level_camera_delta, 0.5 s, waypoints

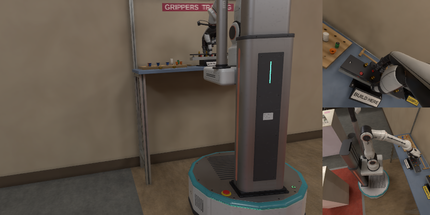R 353 -14 1790, 8 100 1, -13 0 99, 52, tips 16 43 179, 30 115 178, 5 118 180, -14 53 84, -30 53 78. Base. Camera 934, -1 21 98, 100 5 0

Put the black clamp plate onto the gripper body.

R500506500500500499485t503530492i500484498m501486497r499499501l501500500
